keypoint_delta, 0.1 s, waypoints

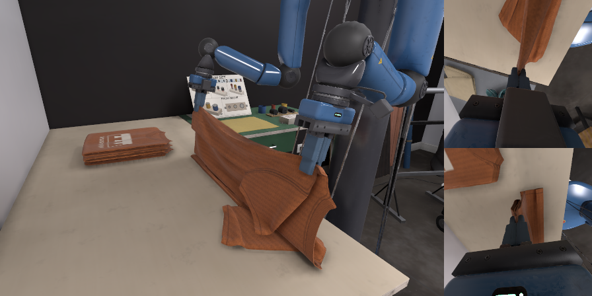R -93 206 987, -19 98 -10, 88 22 43, 4. L 170 206 448, -20 98 -10, 88 22 43, 5. Base. Camera 1214, 0 35 94, 100 0 0

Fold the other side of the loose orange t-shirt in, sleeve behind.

R508482503508502506500499502 L507481503510501505502501501 B500500500
